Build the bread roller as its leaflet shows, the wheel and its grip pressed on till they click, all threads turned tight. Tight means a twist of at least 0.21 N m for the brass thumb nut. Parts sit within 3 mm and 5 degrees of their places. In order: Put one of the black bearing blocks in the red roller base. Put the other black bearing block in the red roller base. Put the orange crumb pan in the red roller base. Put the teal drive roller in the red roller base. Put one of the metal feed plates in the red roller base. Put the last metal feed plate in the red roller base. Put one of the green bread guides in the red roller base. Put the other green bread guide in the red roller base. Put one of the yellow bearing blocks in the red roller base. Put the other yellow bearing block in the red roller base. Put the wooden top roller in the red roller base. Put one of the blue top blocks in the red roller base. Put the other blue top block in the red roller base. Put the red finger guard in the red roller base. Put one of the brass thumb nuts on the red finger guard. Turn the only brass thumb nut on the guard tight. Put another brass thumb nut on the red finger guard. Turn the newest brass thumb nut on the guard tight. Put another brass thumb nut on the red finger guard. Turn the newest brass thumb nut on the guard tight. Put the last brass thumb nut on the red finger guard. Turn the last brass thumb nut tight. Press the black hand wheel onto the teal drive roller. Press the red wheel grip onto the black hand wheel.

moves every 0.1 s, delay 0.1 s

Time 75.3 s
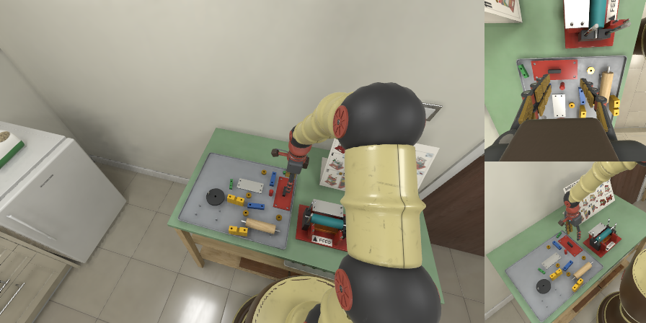C552 R542702382501600500473501404067e540556313

R452527522
R452526522500501501500
R452527522
R452527522
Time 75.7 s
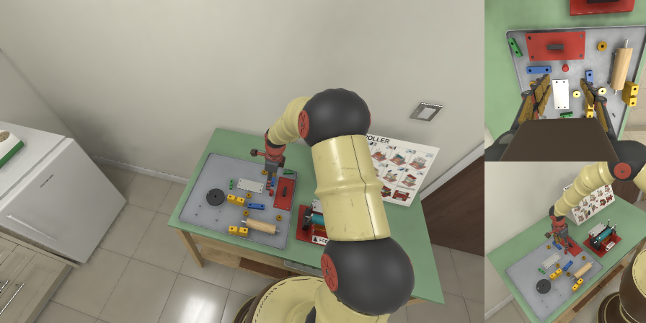C552 R524713392501600499472500404067e530566323

R453527521
R457527520
R471527513
R486527506
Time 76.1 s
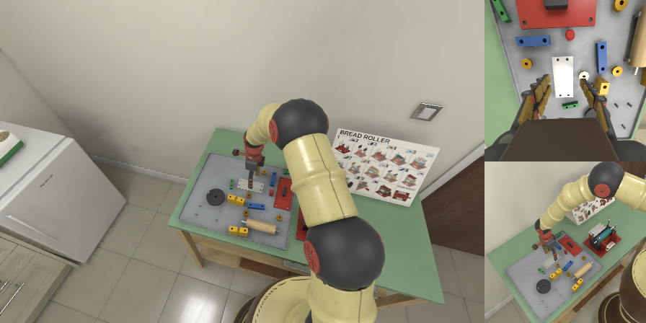C552 R506724400501600499472500404067e521578331

R496521501
R500513500
R501505499
hold
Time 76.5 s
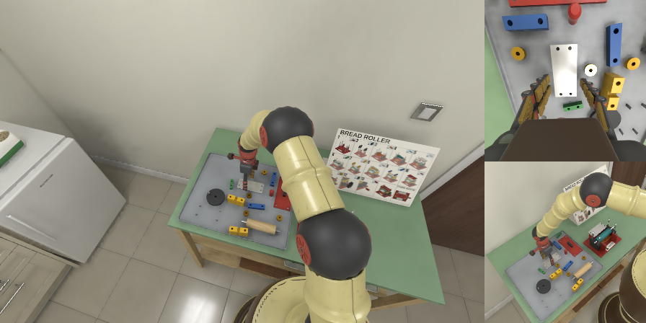C552 R504732401501600500472500404067e520583334

hold
hold
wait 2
R502498499
hold
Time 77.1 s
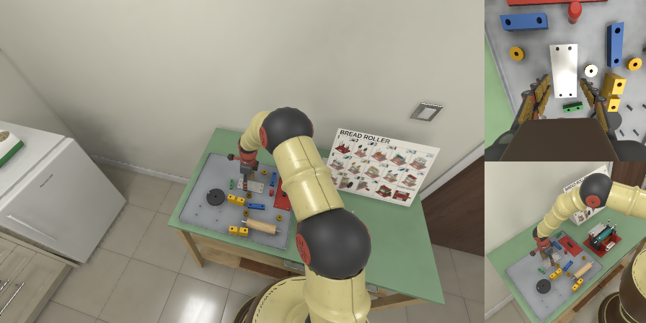C552 R504733401501600500472500404067e520583334

R502498499
hold
hold
R501502499500500501500
R502507499500500501460
